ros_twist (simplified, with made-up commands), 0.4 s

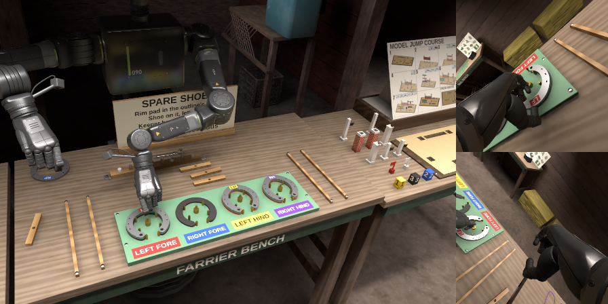R 518 -360 301, 0 0 -100, 94 34 0, 19, tips 17 23 107, 17 71 108, 6 44 74, -10 40 66, -21 39 59. L 473 -131 36, 0 0 -100, -100 6 0, 19, tips 17 -23 107, 17 -71 108, 6 -44 74, -10 -40 66, -22 -39 59. Base. Camera 1362 -300 920, -72 37 -59, 40 91 7

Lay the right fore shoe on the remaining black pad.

right_twist: {linear: {x: 0.000, y: 0.000, z: 0.000}, angular: {x: 0.00, y: 0.00, z: 0.00}}
right_gripper: {position: 0.019}
right_thumb: {thumb_x: 0.000, thumb_y: 0.000, thumb_z: 0.000}
right_index: {index_x: 0.000, index_y: 0.000, index_z: 0.000}
right_middle: {middle_x: 0.000, middle_y: 0.000, middle_z: 0.000}
right_ring: {ring_x: 0.000, ring_y: 0.000, ring_z: 0.000}
right_little: {little_x: 0.000, little_y: 0.000, little_z: 0.000}
left_twist: {linear: {x: 0.000, y: 0.000, z: 0.146}, angular: {x: 0.00, y: 0.00, z: 0.00}}
left_gripper: {position: 0.019}
left_thumb: {thumb_x: 0.000, thumb_y: 0.000, thumb_z: 0.000}
left_index: {index_x: 0.000, index_y: 0.000, index_z: 0.000}
left_middle: {middle_x: 0.000, middle_y: 0.000, middle_z: 0.000}
left_ring: {ring_x: 0.000, ring_y: 0.000, ring_z: 0.000}
left_little: {little_x: 0.000, little_y: 0.000, little_z: 0.000}
cmd_vel: {linear: {x: 0.000, y: 0.000}, angular: {z: 0.000}}
